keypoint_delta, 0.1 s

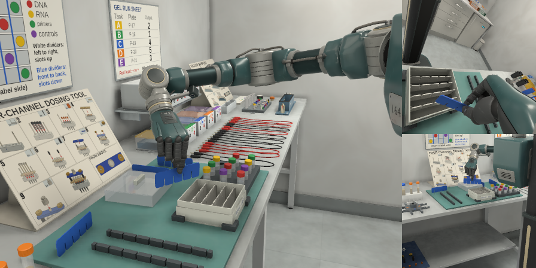R -61 311 774, 1 100 -6, 44 -6 -90, 0, tips 15 41 124, 17 52 126, 6 45 63, -10 42 57, -22 41 51. Camera 439, 0 28 96, 100 2 0

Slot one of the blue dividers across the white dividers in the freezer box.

R523498492497499497488499494t502512496i502488495m500500500r500502499l500500500
